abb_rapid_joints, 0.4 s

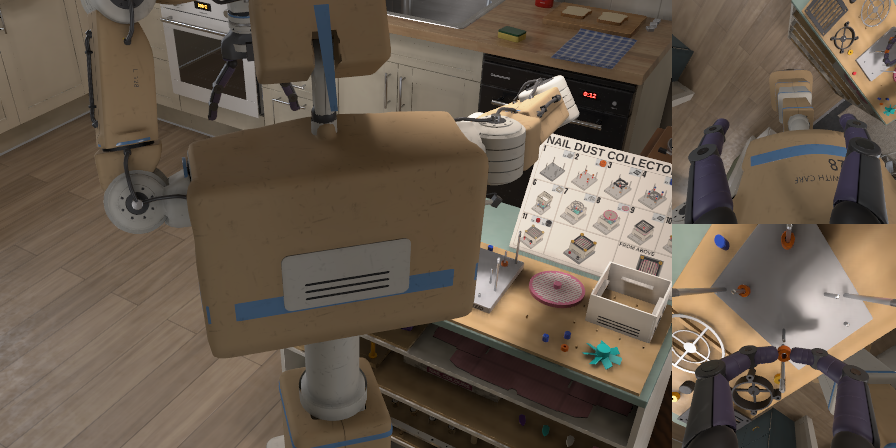R joints 83 49 -119 89 -55 -4 -49, 365 -392 93, 0 0 -100, -100 3 0, 11, tips 0 -14 129, 0 13 129. L joints 158 2 -108 93 -70 67 -88, 274 72 558, 0 0 -100, 0 -100 0, 126, tips 0 75 146, 0 -74 147. Torso joints 702. Base. Camera -966 200 1148, 81 -18 -56, -23 -97 -2
T_ROB_R: MoveAbsJ [82.9,48.9,-119.4,88.7,-55.0,-3.8,-48.6], vmax, fine, tool0;
T_ROB_R: g_MoveTo 10.9;
T_ROB_R: Set_thumb [0.0,-14.0,129.1];
T_ROB_R: Set_index [0.0,13.5,129.5];
T_ROB_L: MoveAbsJ [158.1,2.2,-108.4,93.1,-69.9,67.0,-88.1], vmax, fine, tool0;
T_ROB_L: g_MoveTo 126.1;
T_ROB_L: Set_thumb [0.0,74.6,146.0];
T_ROB_L: Set_index [0.0,-74.0,146.6];
Set_torso [701.7];
Set_base [0.0,0.0,0.0];

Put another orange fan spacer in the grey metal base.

T_ROB_R: MoveAbsJ [80.7,47.7,-119.5,86.3,-53.1,-3.9,-49.5], vmax, fine, tool0;
T_ROB_R: g_MoveTo 0.0;
T_ROB_R: Set_thumb [0.0,-11.9,127.8];
T_ROB_R: Set_index [0.0,8.9,127.5];
Set_base [0.1,0.0,0.0];
